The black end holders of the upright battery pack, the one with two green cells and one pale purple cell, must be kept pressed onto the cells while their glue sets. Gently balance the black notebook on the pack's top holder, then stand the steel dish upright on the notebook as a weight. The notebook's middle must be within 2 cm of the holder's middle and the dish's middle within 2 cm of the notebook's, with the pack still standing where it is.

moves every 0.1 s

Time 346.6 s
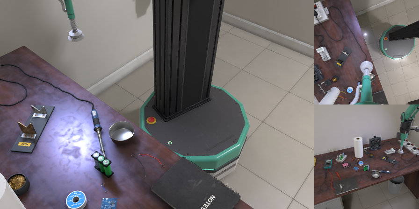C546 R449614427500600500584500554040e501494459

R501499500
R501502500
R501508500e500508500
R502516500e500516500
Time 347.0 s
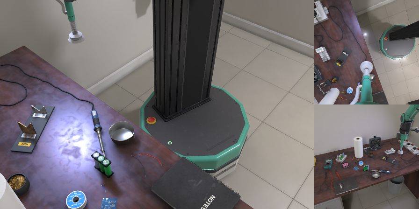C546 R449617427500600500584500554040e500495459

R502523500e500522500
R501524500e499523499
R501522500e500521500
R500520500e500521500
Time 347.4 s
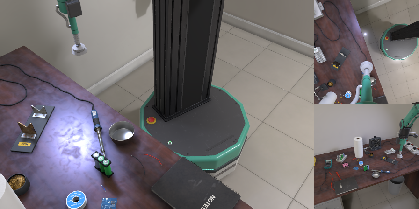C546 R449627427500600500584500554040e500505459

R501519500e501520500
R501519500e500520500
R501518499e500519500
R501518499e500519500
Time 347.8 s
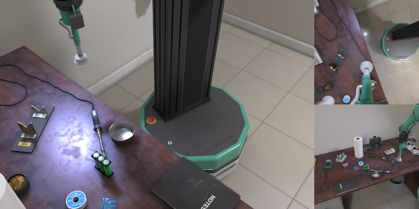C546 R449635427500600500584500554040e500513459

R501516500e501518500
R501512500e502515501
hold
hold
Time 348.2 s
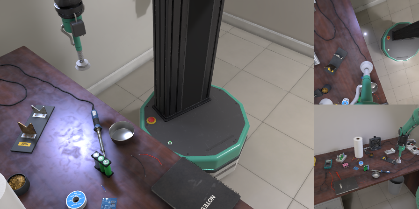C546 R449639427500600500584500554040e501519459

hold
hold
hold
R505500496500501500500
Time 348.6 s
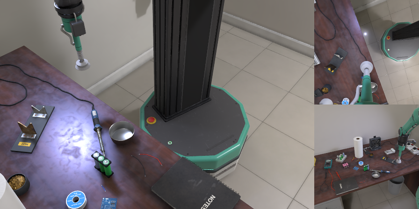C546 R449639427500600500584500554040e501519459

R511501490499503501500
R519503482499504501500
R525504475499504501500
R531505467499505501500
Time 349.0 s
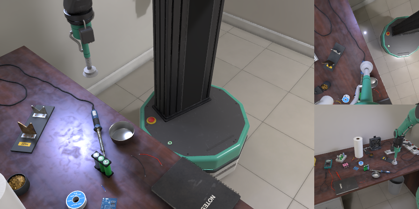C546 R457640419499600499587502549040e504518456

R535505463498505501500
R538506461498505501500
R538506461498506501500
R538506461498506501500
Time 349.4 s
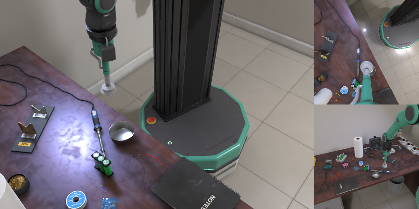C546 R473643402497600497591504542040e512518447

R538506461497507501500
R537506461497507501500
R537506462497507501500
R537506461498506501500
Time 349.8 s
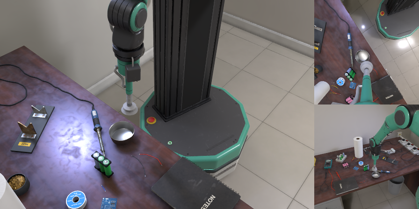C546 R488646386495600494594507532040e520520438

R537506461498506501500
R537506461497507501500
R537505462497507501500
R537505462497507501500
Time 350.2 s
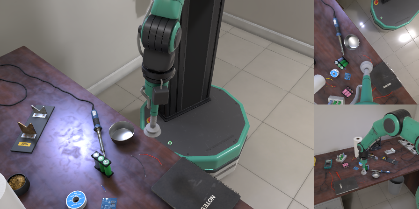C546 R504648370492599492597510523040e530525430

R537506462497506501500
R537508461498506501500
R536510462498506500500
R535515463497506500500
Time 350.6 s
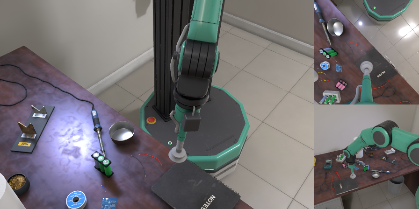C546 R517652355490599491598511515040e539535423

R533520466497505501500
R526526474498505501500
R518528482498505501500
R509524491498504500500
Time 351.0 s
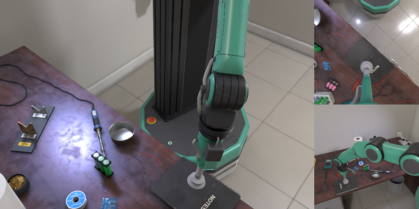C546 R529663343488599489599513506040e546551417

R504516496498503500500
R500507499
hold
hold
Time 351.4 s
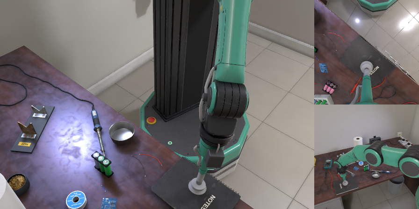C546 R529666343487599488599513504040e547556417

R500499501
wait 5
R500503502499500500500
R500508502
R500512502
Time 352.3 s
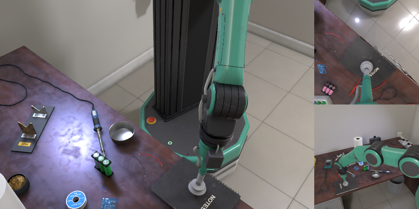C546 R529669343488598488599513504040e547557417

R499512500499500500500
R499510500
R498506499
R498505499
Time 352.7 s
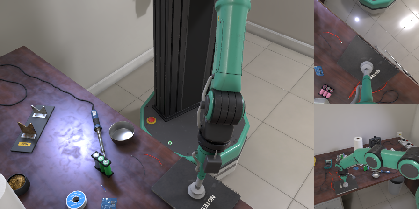C546 R529673342488598487599513504040e547561417

R498504500
R499503501
hold
R500500501
R500500501500500500460
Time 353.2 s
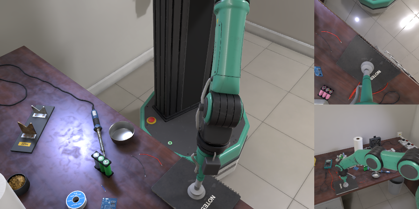C546 R529674342488598487599513504040e546563417

hold
hold
hold
hold
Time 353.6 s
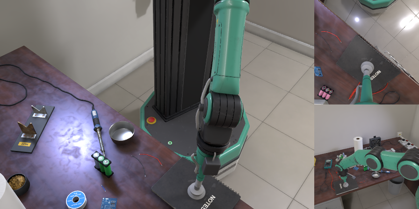C546 R529674342488598487599513504040e546563417

hold
hold
hold
R499499497499500500500
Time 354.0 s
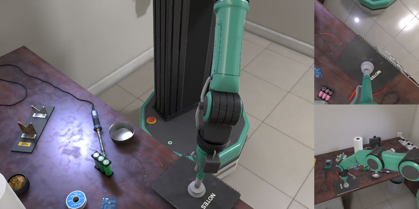C546 R529674344488598487599513504000e546564417

hold
R499500496
hold
hold
hold
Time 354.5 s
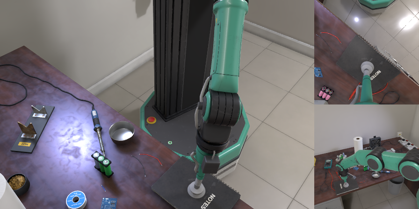C546 R529674343488598487599512504000e546564417

hold
R500501497
R499501496
R499501496
hold
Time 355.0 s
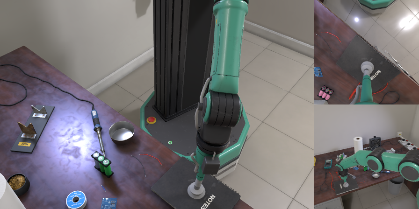C546 R529674342488598487599512504000e546565417

R500501497
hold
R500500497
R499496498
R499489498
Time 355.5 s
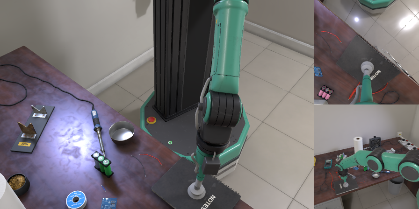C546 R529673342488598487599512504000e546565417

R498478498
R495470499
R487463501
R479462505
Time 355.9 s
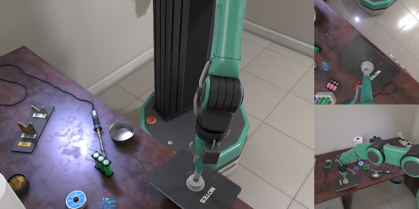C546 R526662343488598486599512504000e545553418

R469468507
R461478510501498500500
R456490511501497501500
R453495510500496501500
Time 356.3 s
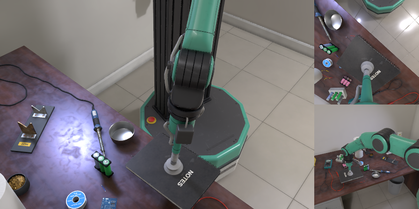C546 R511652347489599487599512506000e537544420

R453499511500494501500
R453500511500494501500
R453500512500494502500
R452500511500494502500
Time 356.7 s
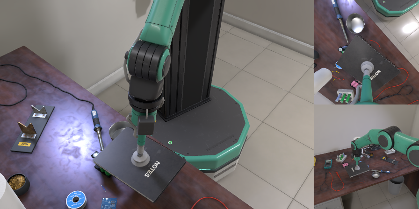C546 R492652352489599486598512515000e526545424

R452500511500493502500
R455502511500493501500
R461505508500494501500
R470508506500496501500
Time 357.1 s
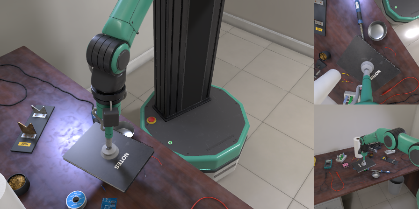C546 R474652357490599486596513524000e517551428

R481511503500497501500
R490510500499498501500
R497507498
hold
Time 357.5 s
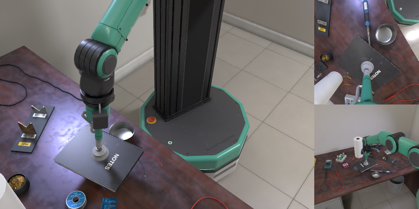C546 R469656359490598486595514527000e514557429

hold
hold
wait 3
R498501497
hold
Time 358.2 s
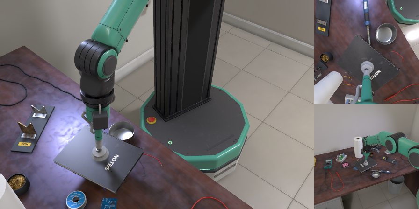C546 R468656358490598485595514527000e514557429

hold
hold
hold
R499502498
R499504498500500500500
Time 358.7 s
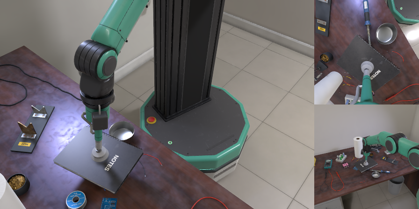C546 R468657358490598485595514527000e514558429

R499505498501499500500
R499504498
R499503498500500500500
R499502498
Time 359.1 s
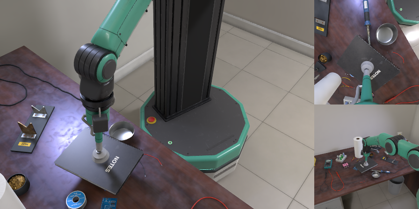C546 R468658359491599487595513528000e514561429

R499502498
R499502497
R499503497
R499503497
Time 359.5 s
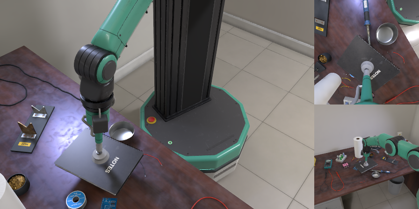C546 R468659358491599486595513528000e514562429

R499500498
hold
hold
R499500498
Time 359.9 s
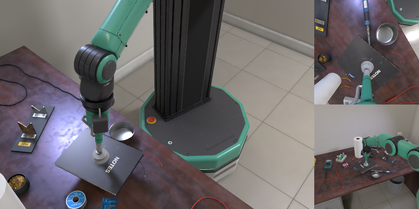C546 R468659359491599487595513528000e514562429

hold
hold
R499501497500500500530
hold
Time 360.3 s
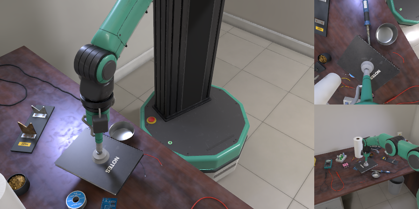C546 R468659358491599487595513528000e514562429

hold
hold
R501500502
R502496503
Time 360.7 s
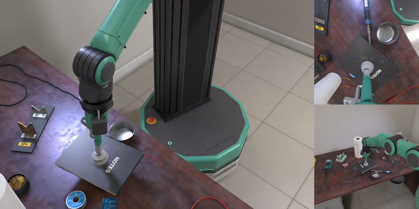C546 R468659358491599487595513528040e514561429

R502492504
R502486504
R503481507
R506477517
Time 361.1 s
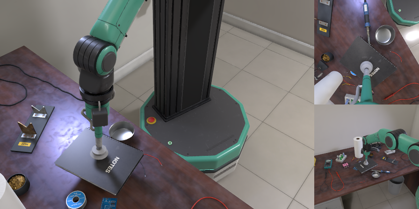C546 R469654359491599486595513528040e515552429

R511480532
R516487544
R519498551500500500500
R519507551
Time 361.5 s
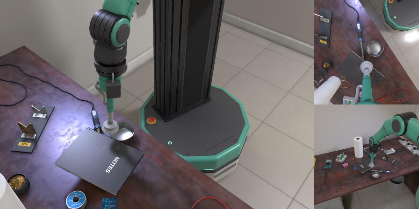C546 R475650378490598486595514528040e516531435

R516517544
R510528527
R505533513
R501526503500500500500
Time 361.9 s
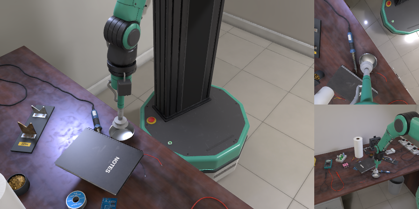C546 R479661388491599486595513528040e515530438

R500516501
hold
R501501501
hold
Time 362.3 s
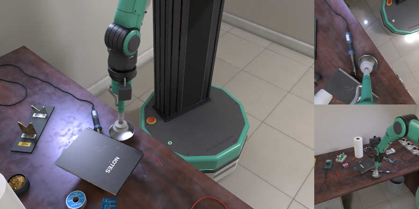C546 R479664388490599486595513528040e514534437

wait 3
R501498501
R502498502
R502498502
hold
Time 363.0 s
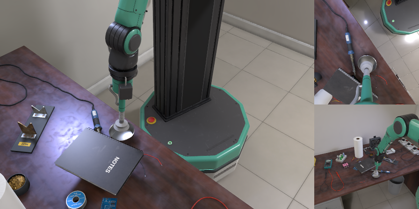C546 R479663389490599486595513528040e515533437

hold
hold
R500504501
R500509501
R500518501
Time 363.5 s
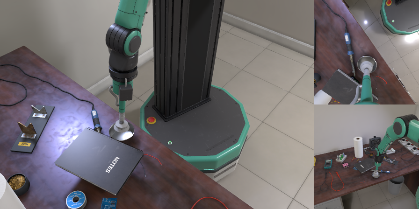C546 R479665389491599486595513528040e514534437

R500522500
R501521500
R500514499
R500509499
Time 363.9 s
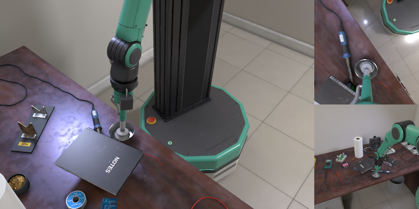C546 R479673389491599486595513528040e513542436

R500506499
R499504499
R499504499
hold
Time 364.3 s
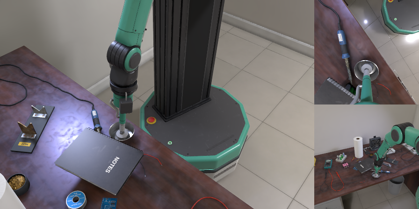C546 R478675388490599486595513528040e513544435

hold
hold
R501500500500500500460
hold
hold
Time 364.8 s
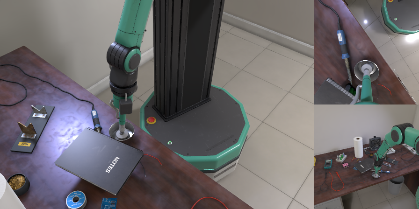C546 R478676388491599486595513528000e513544435

hold
hold
hold
hold
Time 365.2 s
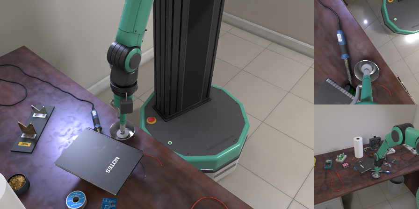C546 R479676388491599486595513528000e513545435

hold
hold
hold
R499501499
hold
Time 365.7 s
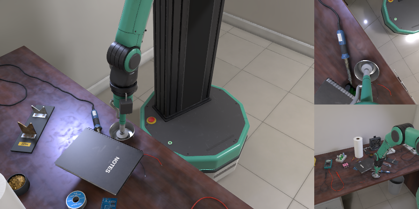C546 R478676388491599486595513528000e513545435

hold
hold
R500495499
R500488499
R500477500
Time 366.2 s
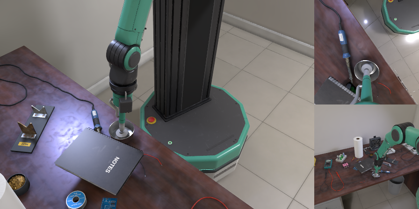C546 R478674388490598486595513528000e513543435

R501468501
R501459500
R500455499
R497456490
